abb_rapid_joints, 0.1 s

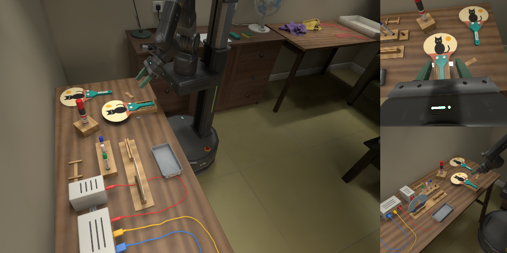R joints -37 21 119 103 -29 112, 400 144 165, 67 -9 -74, -13 -99 0, 60. Torso joints 462. Base. Camera 720 1051 781, -42 -59 -69, -86 51 9
MoveAbsJ [-37.4,21.3,119.1,102.5,-29.2,112.3], vmax, fine, tool0;
g_MoveTo 59.7;
Set_torso [461.6];
Set_base [0.0,0.0,0.0];

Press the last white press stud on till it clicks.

Stop;
